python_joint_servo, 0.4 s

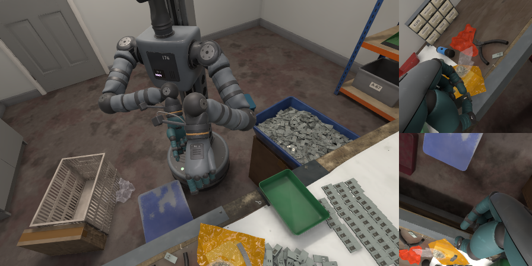R joints 72 -5 -84 106 -146 92 75, 414 171 87, 86 46 -20, -18 -8 -98, 5, tips 15 32 124, 16 61 125, 6 44 74, -10 40 66, -22 39 60. L joints 44 40 -15 113 26 -106 39, 504 285 120, 12 3 -99, -92 -36 -12, 4, tips 18 -33 106, 18 -59 108, 6 -45 64, -10 -42 57, -22 -41 52. Torso joints 541. Camera 721 444 626, -59 -33 -74, -36 93 -12
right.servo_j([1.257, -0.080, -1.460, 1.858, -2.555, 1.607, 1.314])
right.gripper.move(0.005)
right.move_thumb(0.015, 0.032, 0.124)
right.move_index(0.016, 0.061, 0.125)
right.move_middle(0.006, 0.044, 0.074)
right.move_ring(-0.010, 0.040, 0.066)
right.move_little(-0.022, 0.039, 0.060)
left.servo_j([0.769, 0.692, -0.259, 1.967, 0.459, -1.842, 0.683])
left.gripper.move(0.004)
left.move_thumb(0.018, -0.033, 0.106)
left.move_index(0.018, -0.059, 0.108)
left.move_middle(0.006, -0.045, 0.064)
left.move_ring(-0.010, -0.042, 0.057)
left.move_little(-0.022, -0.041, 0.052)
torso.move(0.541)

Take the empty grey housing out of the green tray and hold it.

right.servo_j([1.339, -0.132, -1.608, 1.814, -2.666, 1.648, 1.565])
right.move_index(0.015, 0.062, 0.125)
right.move_middle(0.006, 0.044, 0.075)
right.move_little(-0.021, 0.039, 0.060)
left.servo_j([0.965, 0.433, -0.483, 1.801, 0.318, -1.992, 0.821])
left.gripper.move(0.000)
left.move_thumb(0.018, -0.036, 0.105)
left.move_index(0.019, -0.056, 0.106)
left.move_ring(-0.010, -0.041, 0.058)
left.move_little(-0.021, -0.041, 0.052)
